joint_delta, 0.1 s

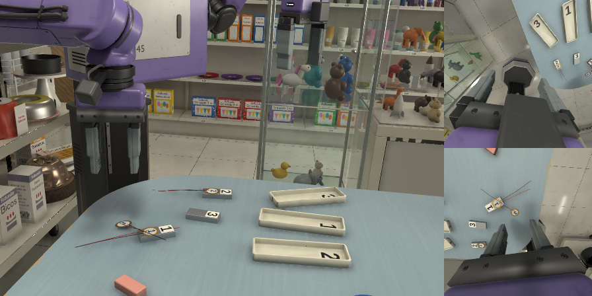R joints 93 76 86 117 56 109 46, 440 -322 108, -1 0 -100, -63 -78 1, 48. L joints 149 11 38 95 -6 -80 64, 488 81 242, 0 0 -100, 0 -100 0, 94. Torso joints 682. Camera 987 -645 359, -66 67 -34, 71 71 3

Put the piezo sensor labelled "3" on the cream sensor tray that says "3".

R492497472502502456342493
